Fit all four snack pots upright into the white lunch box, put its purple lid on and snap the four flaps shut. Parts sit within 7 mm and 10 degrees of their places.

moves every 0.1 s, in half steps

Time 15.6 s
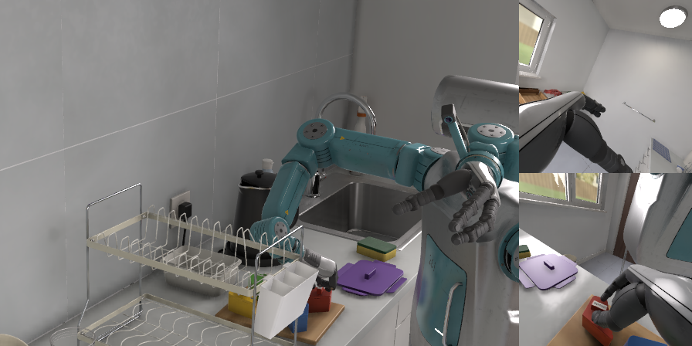C518 R547720712512586549597500476012t515528624i515565626m506544575e542642744 L560597510418534453455513588096t515512623i521394624m504394625e654595532

hold
hold
hold
R500502502502502500500t500505500i500495500
R500504502502502498500
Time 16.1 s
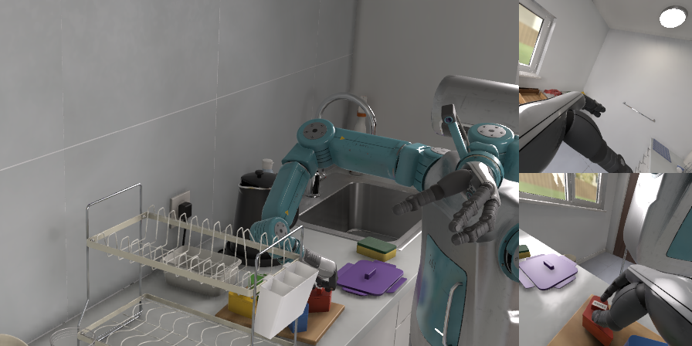C518 R547720712512586550597501475008t515530624i515563626m506544574e542642744 L560597510418534453455513588096t515512623i521394624m504394625e654595532

Rt500505500i500494500
Rt500504500i501494500
Rt500504500i501494500
Rt500504500i501494500
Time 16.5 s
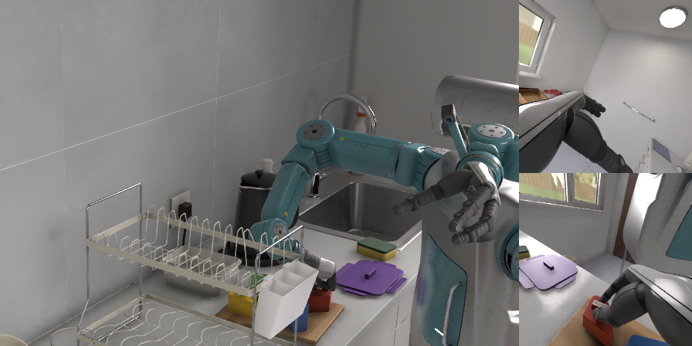C518 R547720712513586550597500475002t515534625i516558626m506544574e541642744 L560597510418534453455513588096t515512623i521394624m504394625e654595532

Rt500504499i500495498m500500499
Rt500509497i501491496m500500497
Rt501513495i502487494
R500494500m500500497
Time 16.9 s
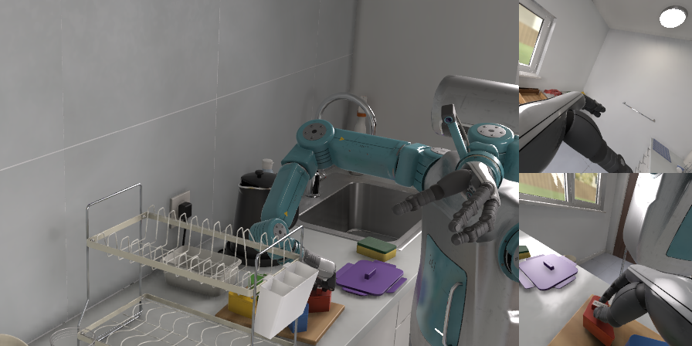C518 R547720712513586550597500475000t515535624i516557625m506544572e541642744 L560597510418534453455513588096t515512623i521394624m504394625e654595532

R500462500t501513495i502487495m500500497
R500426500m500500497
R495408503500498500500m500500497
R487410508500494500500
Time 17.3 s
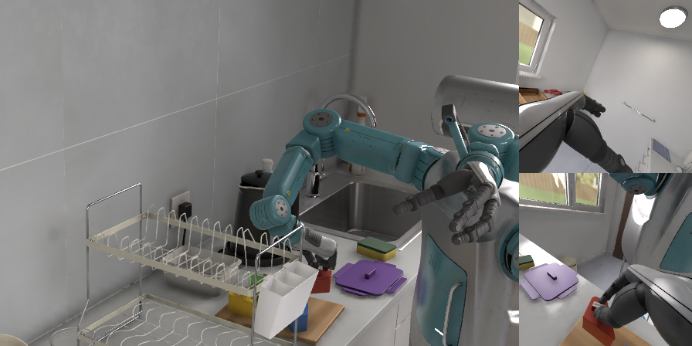C518 R546705713512586550597500476000t515535624i516556625m506544568e544636747 L560597510418534453455513588096t515512623i521394624m504394625e654595532

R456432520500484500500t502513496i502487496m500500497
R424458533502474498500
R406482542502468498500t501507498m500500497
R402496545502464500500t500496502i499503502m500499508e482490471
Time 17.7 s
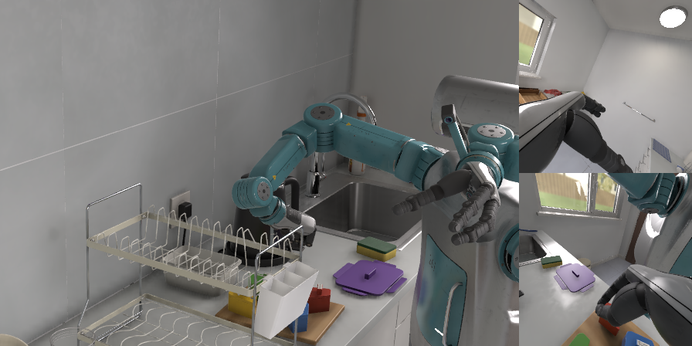C518 R532697719504586551600500492000t515540622i517550624m506544566e543632745 L560597510418534453455513588096t515512623i521394624m504394625e654595532

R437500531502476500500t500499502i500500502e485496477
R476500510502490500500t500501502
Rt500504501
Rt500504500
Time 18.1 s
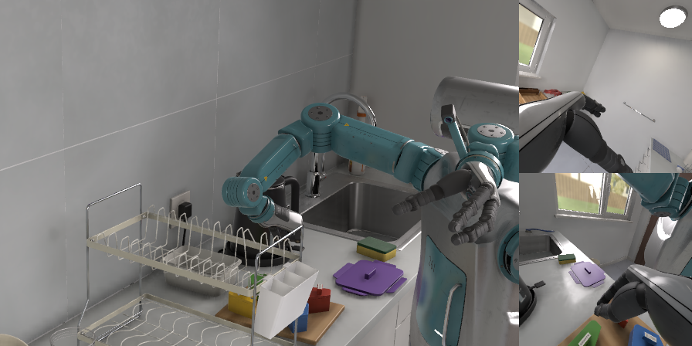C518 R524697723499586552600500502000t515539625i517551625m506543574e542632743 L560597510418534453455513588096t515512623i521394624m504394625e654596532

Rt500505498i500496499m500500499
R500500500i500497499m500500498
Ri501496499
Rt501505499m500500497
R511504496499502504500t501504499i501496499
R545518481498504514500t501500500i500501500m500500499
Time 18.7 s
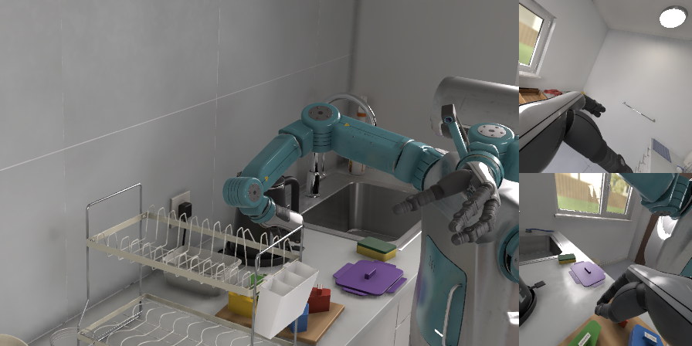C518 R525697722498585552600501502000t515540625i517551626m506543571e542632743 L560597510419534453455513588096t515512623i521394624m504394625e654596532

R578530466497508518500t500493500i498510501m500500502
R589534461497514506500t500489500i498515501m500500504
R579538464499518492500i498514500
R557548470500516486500i499510499
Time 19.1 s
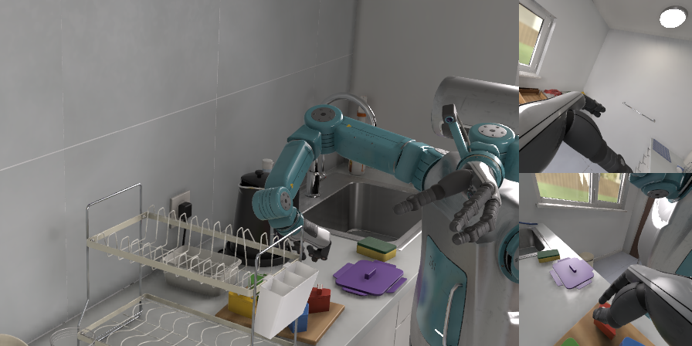C518 R541704715498586551600506493007t515531625i516561627m506543574e544634746 L560597510418534453455513588096t515512623i521394624m504394625e654596532

R537550482500512486500i499504499
R520530491
R507510497
hold
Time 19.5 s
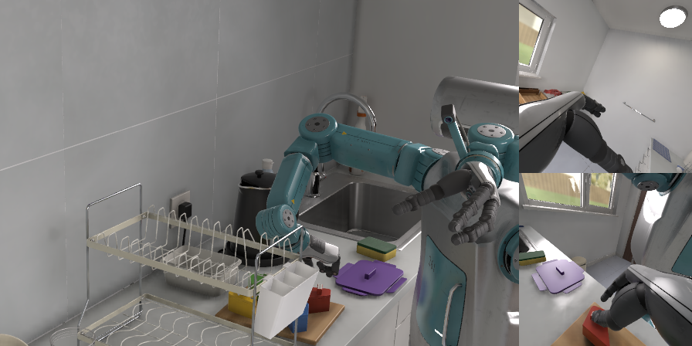C518 R547710712506585552599500488011t515529625i515565626m506543575e542639744 L560597510419534453455513588096t515512623i521394624m504394625e654596532

hold
hold
R500518500
R500538500498498500500
R500546500e492516489
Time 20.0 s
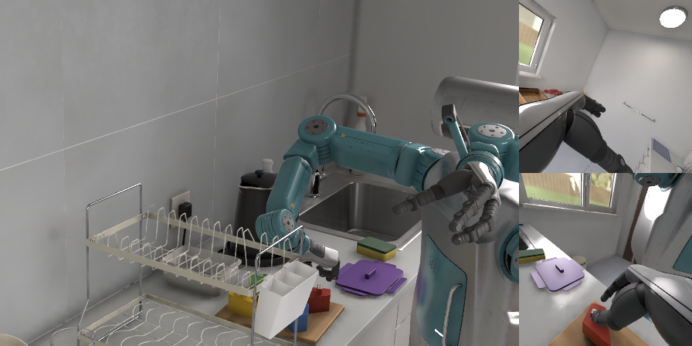C518 R547714712506586551599500489011t515529625i515565626m506543575e541641744 L560597510418534453455513588096t515512623i521394624m504394625e654596532

R500542502
R500526500
hold
hold
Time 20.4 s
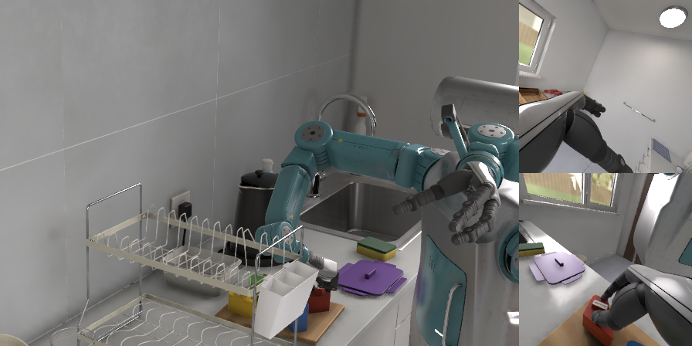C518 R547720712506586551599500489011t515529625i515565626m506543575e540643742 L560597510419534453455513588096t515512623i521394624m504394625e654595532

R500500500
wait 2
Rt500507500i501494500
R500502500
Ri501494500
Rt500506500i501494500
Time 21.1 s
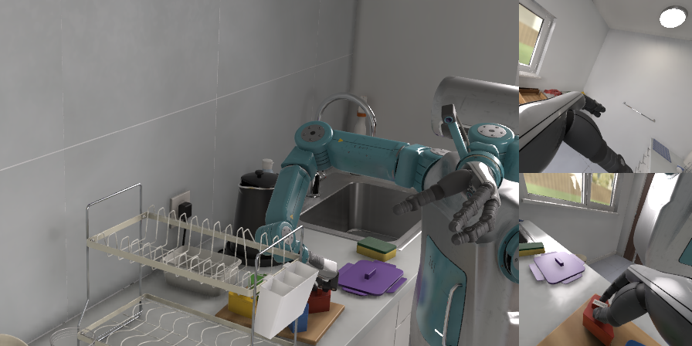C518 R547720712506586551599500489003t516534625i516560626m506543575e540643742 L560597510418534453455513588096t515512623i521394624m504394625e654595532

Rt499506500i500494500
Rt499504498i500496498m500500499
Rt500509496i501491496m500500497
Rt501514494i503487494
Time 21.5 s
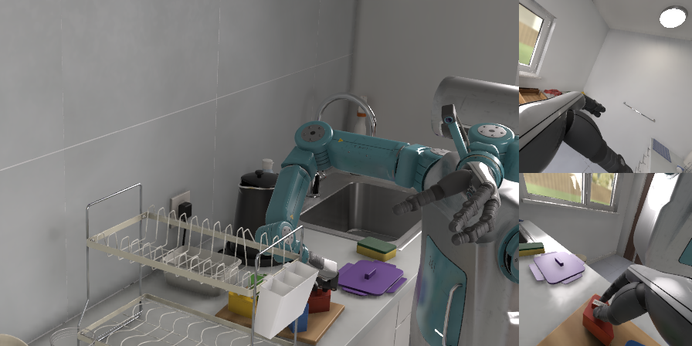C518 R547720712505586551599500489001t516535625i516558626m506543574e540643742 L560597510418534453455513588096t515512623i521394624m504394625e654595532

Rt500510497i501491497m500500497
Rt500506498i501495498m500500497
R500492500m500500497
R500480500m500500497
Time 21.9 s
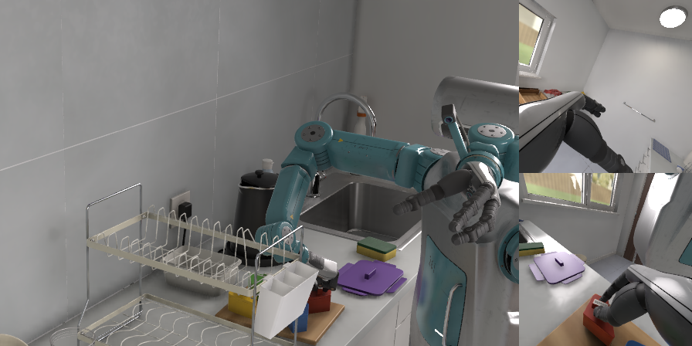C518 R547720712506586551599500489000t516536624i516558625m507544570e540643742 L560597510418534453455513588096t515512623i521394624m504394625e654596532

R500450500m500500497
R500424502
R493410505502496500500i501493498m500500497
R482414509502492498500t501507498i501492498
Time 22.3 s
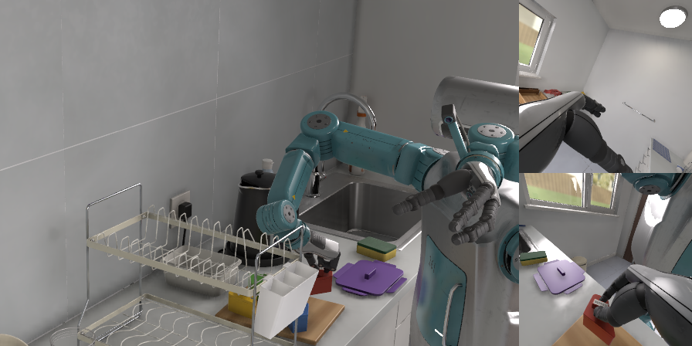C518 R546706713505586551600500490000t515536624i516558625m507544567e543636746 L560597510418534453455513588096t515512623i521394624m504394625e654595532

R456438522502480498500t501509497i501491497m500500497
R432466536502468498500t501510497i501489497m500501498
R419486542500462500500t501512496i502488496m500501498e492486485
R414496543500462500500t501513496i502487496
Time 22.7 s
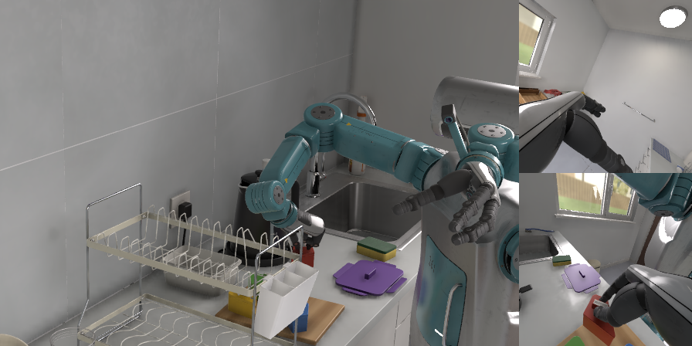C518 R533697719495586551599500510000t515536624i516558625m507545564e543632745 L560597510418534453455513588096t515512623i521394624m504394625e654595532

R416500544502462500500
R416502546502460500500
R414502545502460502500
R414500545502460502500
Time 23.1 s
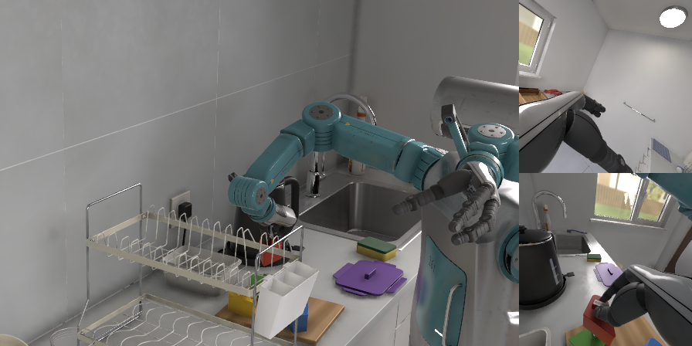C518 R515697729482586548593499537000t515536624i516558626m507545563e542631743 L560597510418534453455513588096t515512623i521394624m504394625e654595532

R416500546502460502500
R416502546502458500500
R414502545500458500500
R414500545500460502500
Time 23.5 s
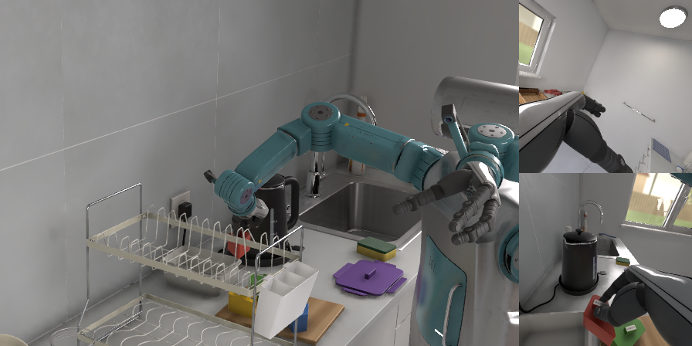C518 R496697738469586540578499562000t515536624i516558626m507545563e542631743 L560597510418534453455513588096t515512623i521394624m504394625e654595532

R414500547502460502500e502494500
R414500547502460502500e500496498
R414500545500460502500e501510504
R416504544500460502500e501522508
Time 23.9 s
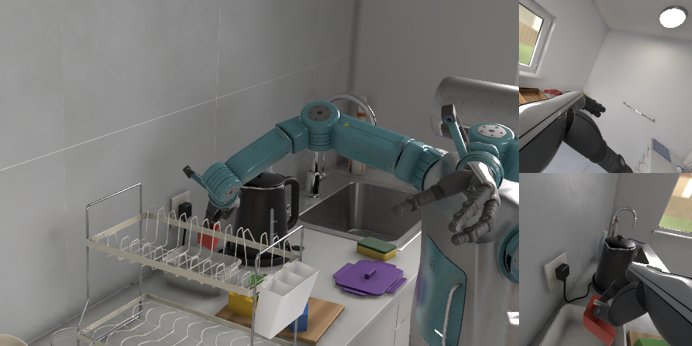C518 R480697746460586531561500579000t515536624i516558626m507545563e542632743 L560597510418534453455513588096t515512623i521394624m504394625e654596532

R431524538502466502500e499536508
R449538528502476502500e494540501
R471530516502486502500
hold
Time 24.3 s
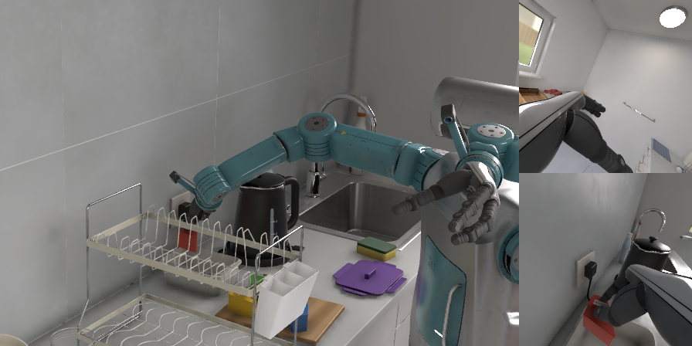C518 R466702753454586522543500590000t515536624i516558626m507545563e541638743 L560597510418534453455513588096t515512623i521394624m504394625e654596532

R500502500
hold
hold
hold
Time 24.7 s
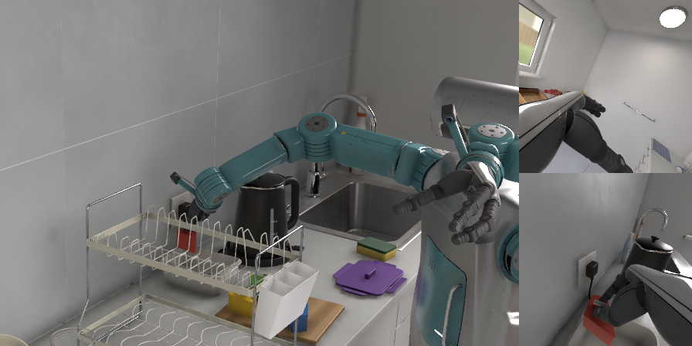C518 R466702753453585522542500591000t515536624i516558626m507545563e541638743 L560597510418534453455513588096t515512623i521394624m504394625e654596532

hold
R499510508498508498500
R498522516498514498500t502512496i502487495
R498542512
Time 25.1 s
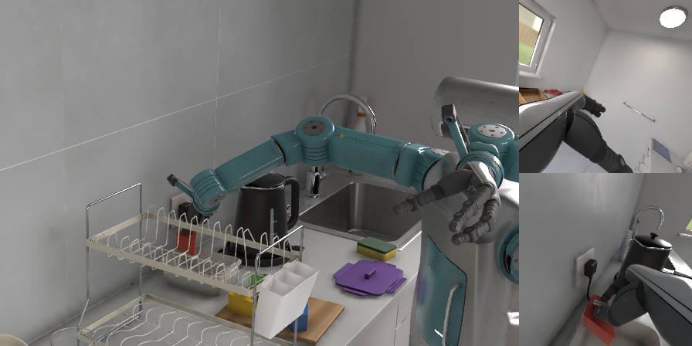C518 R466705755455586524547500588000t515536624i516558626m507545563e540640741 L560597510419534453455513588096t515512623i521394624m504394625e654596532

R499556504
R500562498
R501558496
R501546494500500500500
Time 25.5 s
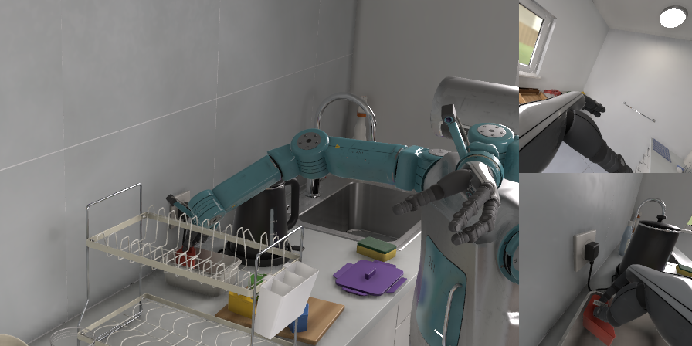C518 R466718755455586525548500588000t515536624i516557625m507545563e538647738 L560597510419534453455513588096t515512623i521394624m504394625e654596532

R503534496
R503520496
R502510498
hold
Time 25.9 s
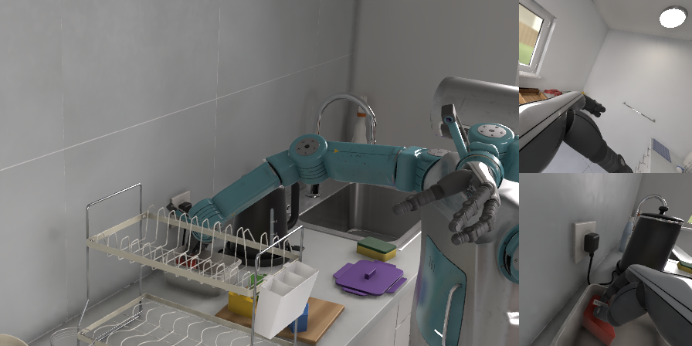C518 R467722755455586525548500588000t515536624i516557625m507545563e537649737 L560597510418534453455513588096t515512623i521394624m504394625e654596532

hold
R500500500
hold
Rt502510497i502491497
Rt501503499i501497499
R500502500t500499500i500501500
Rt500498500
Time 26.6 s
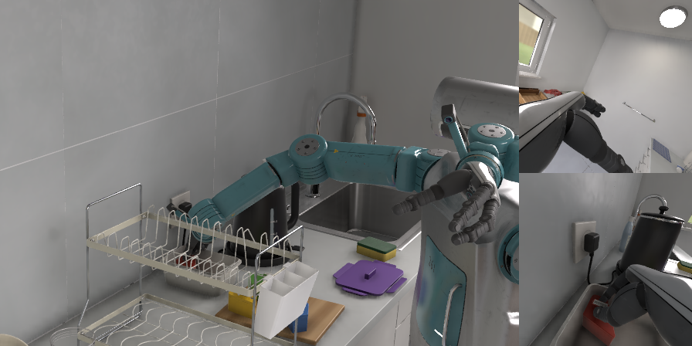C518 R467723755455586525548500588002t516535624i516559626m507545563e537650737 L560597510418534453455513588096t515512623i521394624m504394625e654596532

Rt500498500i499501500
Rt500498500i500502500
R500494500t500498500i500503500
R500462500t500498500
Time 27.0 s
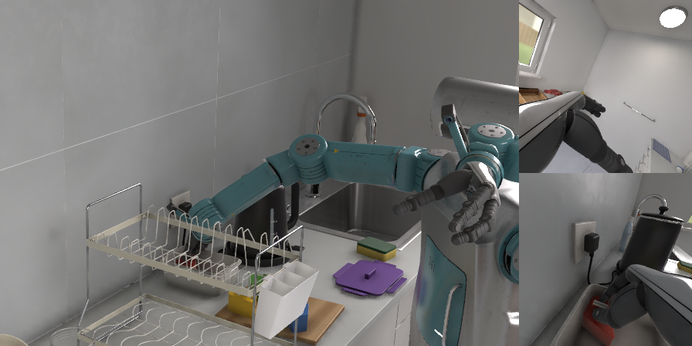C518 R467722755455586524548500588005t516532624i516561626m507545563e538649737 L560597510418534453455513588096t515512623i521394624m504394625e654596532

R503428496498502500500m500500502
R519420485490508498500m500499507
R535434471480512497500m500500505
R545460460474516498500m500500503
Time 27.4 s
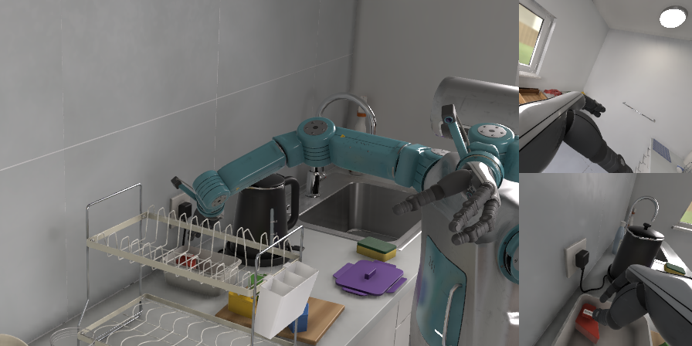C518 R471706750457589519553508584007t516531624i516562626m507544568e541641743 L560597510418534453455513588096t515512623i521394624m504394625e654596532

R554484454470520497500m500498504
R558498450468522499500m500498504
R559500448465522501500e525490532
R559502448465522501500m499500502
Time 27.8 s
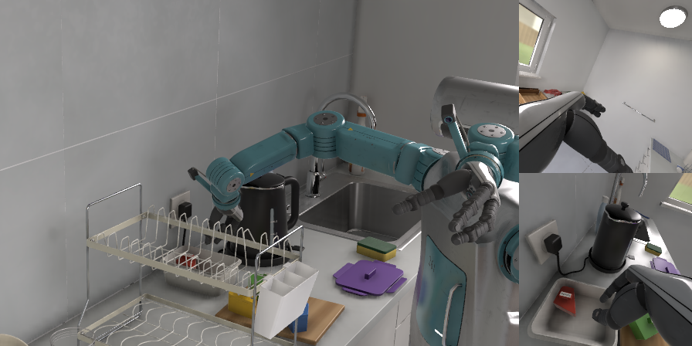C518 R484705739459591504565527571006t516531624i516562626m507542572e546638750 L560596510418534453455513588096t515512623i521394624m504394625e654596532

R561502447468522499500m499501502
R563502445468524497500
R564502443469526493500m500501501
R564502441471526489500
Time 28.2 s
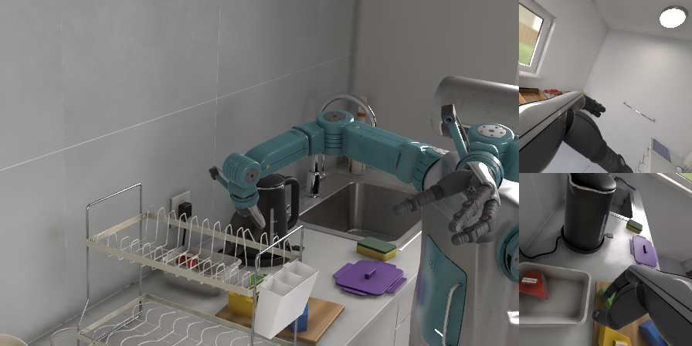C518 R497705727460591491577539551006t516531624i516562626m506543574e552638756 L560597510418534453455513588096t515512623i521394624m504394625e654595532

R562502441472526486500
R561502445474524482500
R557502446475524478500
R552502449475522476500
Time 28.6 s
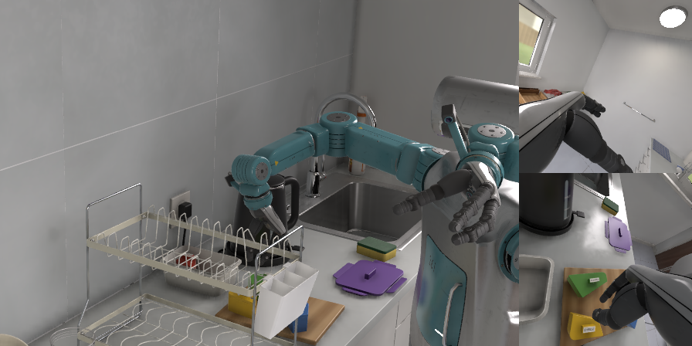C518 R510705715470593481589535530007t516531624i516562626m506543574e554639759 L560597510418534453455513588096t515512623i521394624m504394625e654595532

R550502453476520474500
R549502455476518472500
R547502457476518472500e502506502
R545502458474518474500e505506505
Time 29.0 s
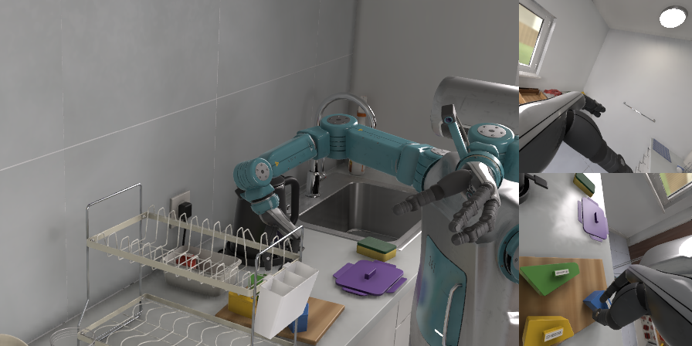C518 R520705706483594470596523514007t516531624i516562626m506543574e555641759 L560597510419534453455513588096t515512623i521394624m504394625e654596532

R543500460473516476500
R545502460473516476500
R545506460473516478500
R538522465474514482500
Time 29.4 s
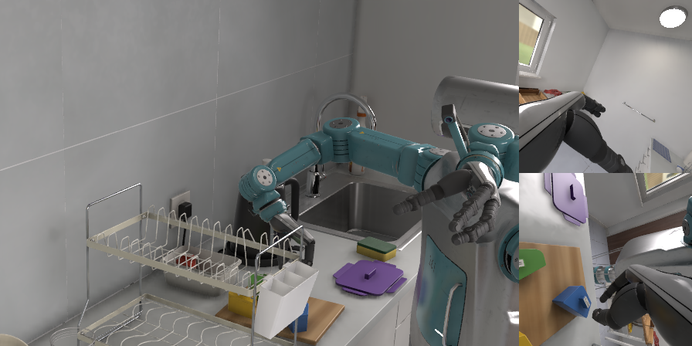C518 R530706695495587452600505498007t516531624i516562626m506543574e557644761 L560597510418534453455513588096t515512623i521394624m504394625e654595532

R530536474480512487500
R518526487489506492500
R507510497
hold
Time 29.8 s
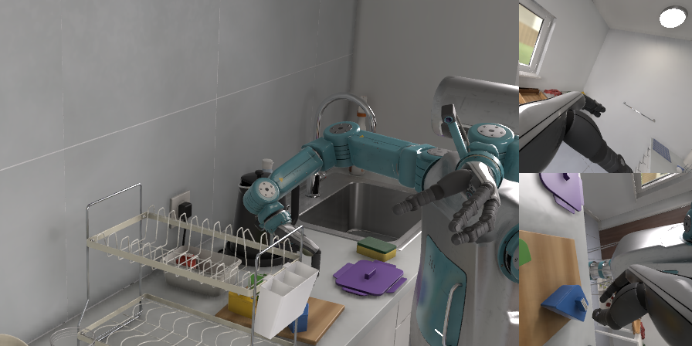C518 R534710693497584446600500494007t516531624i516562626m506543574e559647762 L560597510418534453455513588096t515512623i521394624m504394625e654595532

R500500500
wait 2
R500518500t499497500i499503500
R500538502
R500546502498502500500
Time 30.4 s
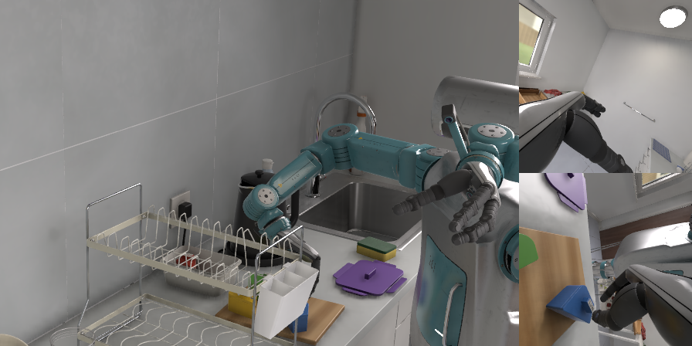C518 R534716693497584446600500494010t515529624i515564626m506543574e558648762 L560597510418534453455513588096t515512623i521394624m504394625e654595532

R498542502t500499500
R498526502
hold
hold
R502500500
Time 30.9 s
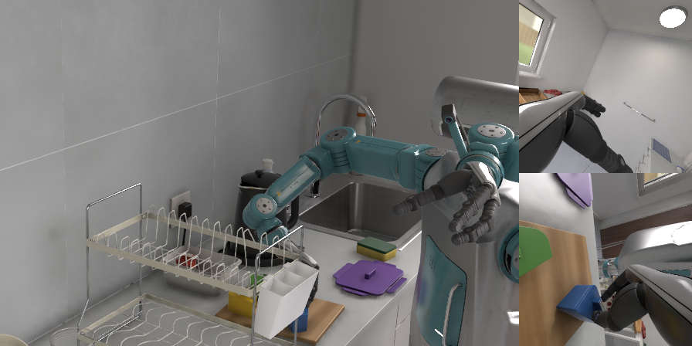C518 R533720693496583445600500493011t515528624i515565626m506543574e557650761 L560597510418534453455513588096t515512623i521394624m504394625e654595532

hold
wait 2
R500500498502502500500t500505500i500494500
R500502498502504500500
Rt500505500i501493500
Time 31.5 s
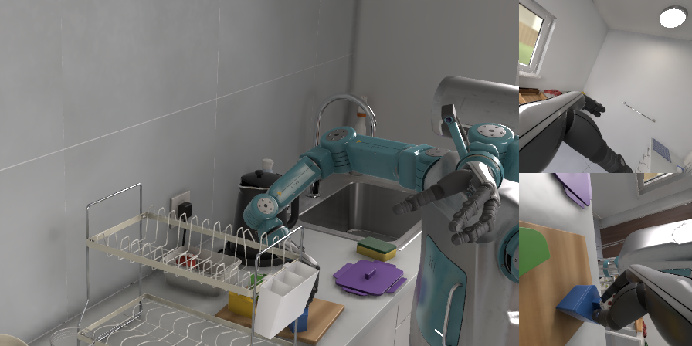C518 R533720693495584446600500492006t515532624i515561626m506543574e557650761 L560597510418534453455513588096t515512623i521394624m504394625e654595532

Rt500504500i501493500
Rt500499500i501493500
Rt500501500
Rt500506498i501493497m500500499
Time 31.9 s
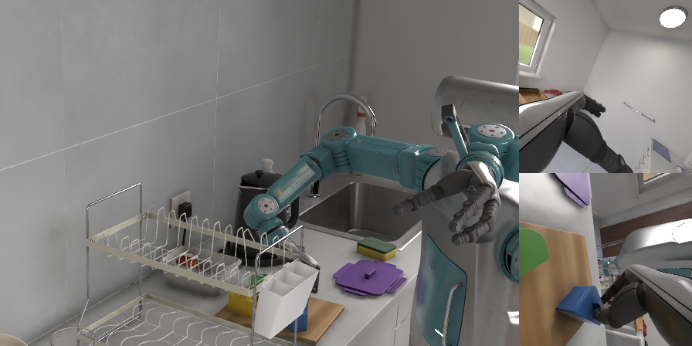C518 R534720693495584446600500491003t515532625i516556627m506543574e558650761 L560597510418534453455513588096t515512623i521394624m504394625e654595532

Rt501512497i501491496m500500497
Rt501509498i501495498
Ri501495498m500500497
R502492500t501506498m500500497
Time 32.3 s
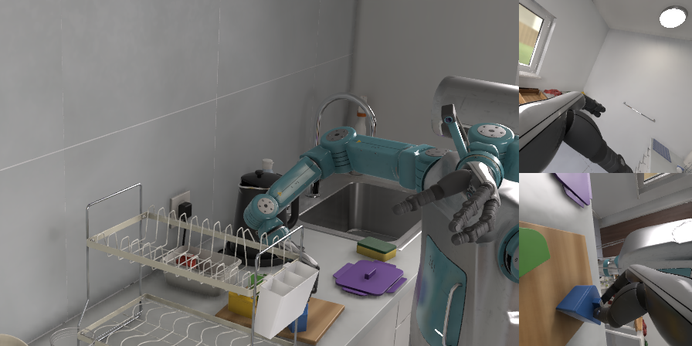C518 R533720693495584446600500491001t515534624i516556626m506543571e557650761 L560597510418534453455513588096t515512623i521394624m504394625e654595532

R502480500m500500497
R500452500
R498426500i501493498m500500497
R495414503500506500500t500507498m500500497
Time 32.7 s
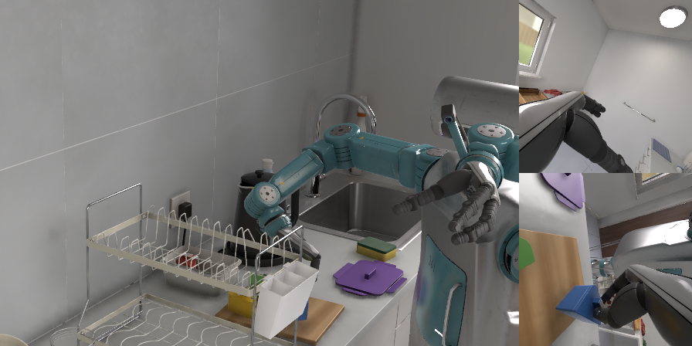C518 R533711693495584446600500491001t515534624i516556626m506544568e559647763 L560597510418534453455513588096t515512623i521394624m504394625e654595532

R491416509500512498500t500508498i501491497m500500497e520474515
R481438517500522498500t501509497i502490496m500500497e522480516
R472464524500532500500t501511497i502489496m500501498e527488518
R467484527500538500500t501512497i502488496m500501498
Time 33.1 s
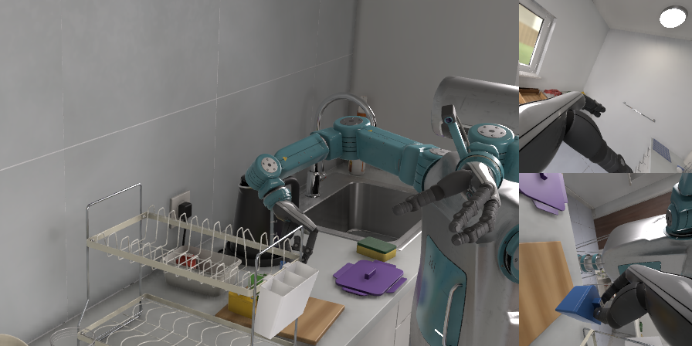C518 R529698696487584448597500475001t515534624i516556626m506544564e565643767 L560597510419534453455513588096t515512623i521394624m504394625e654596532

R467494527498538500500t502513496i502487495
R467498527498536500500
R467500527500536500500
R467500527500538500500m500500499
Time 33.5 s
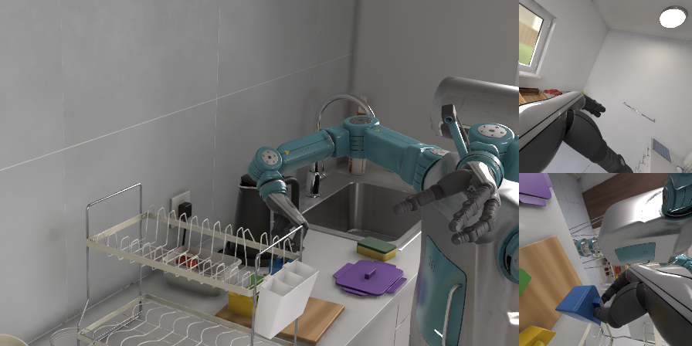C518 R522697702473584453587499450001t515534624i516556626m506545563e570644770 L560597510418534453455513588096t515512623i521394624m504394625e654596532

R467500527500538500500
R467500527500538500500
R468500525500536502500
R468500525500536502500
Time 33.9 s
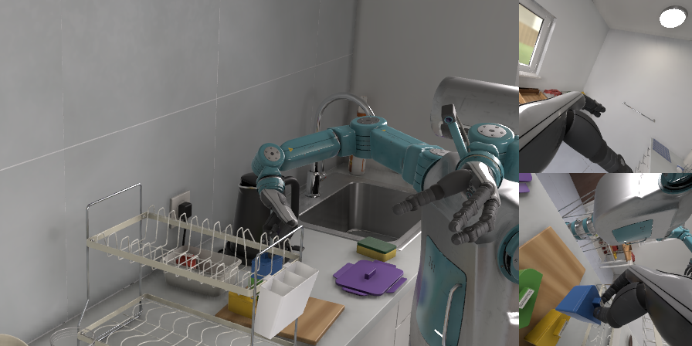C518 R514697708461584462570499428001t515534624i516556626m506545563e575644772 L560597510418534453455513588096t515512623i521394624m504394625e654596532

R468500525500538500500
R466498525500538500500
R466498525500538500500
R468500525500536500500
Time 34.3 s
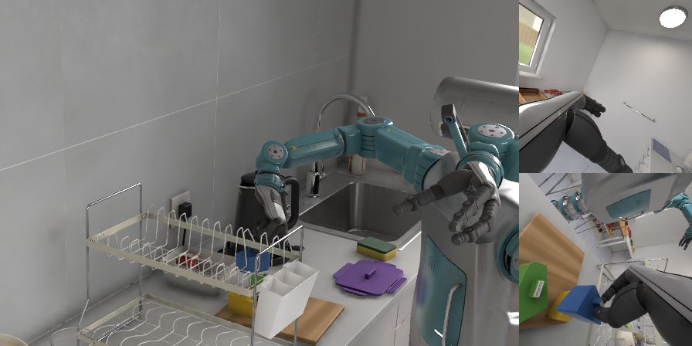C518 R507697714453584474547499412001t515534624i516556626m506545563e579645774 L560597510418534453455513588096t515512623i521394624m504394625e654596532

R468500525500536502500
R465498527500538502500
R466498525500538500500
R466500525500536500500
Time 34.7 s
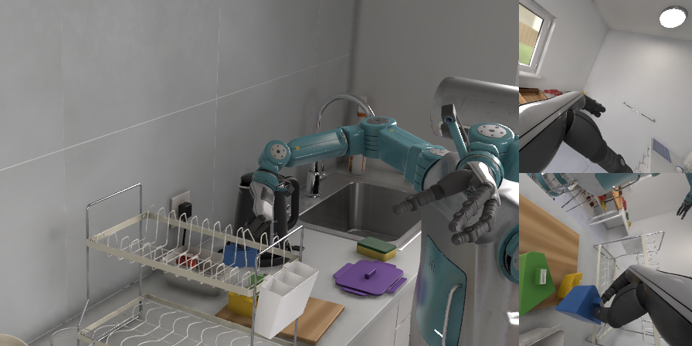C518 R499697720447584488521499402001t515534624i516556626m506545563e581645774 L560597510418534453455513588096t515512623i521394624m504394625e654596532

R466500525502536500500
R466500525502538500500
R466498525500538500500
R466498525500538500500
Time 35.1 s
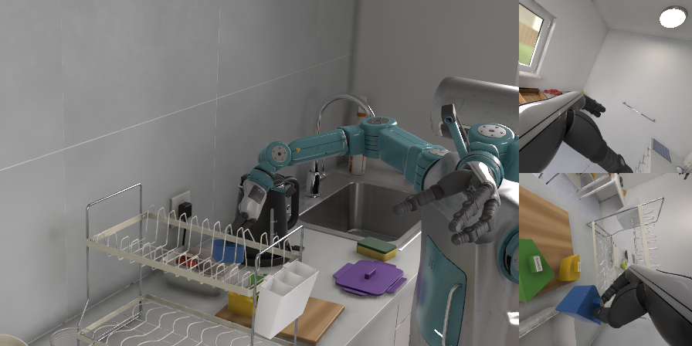C518 R491697727446584503494500400001t515534624i516556626m506545563e581645774 L560597510418534453455513588096t515512623i521394624m504394625e654596532

R464500525500538502500
R464502525500536502500
R466506523500536500500
R471520520500532500500
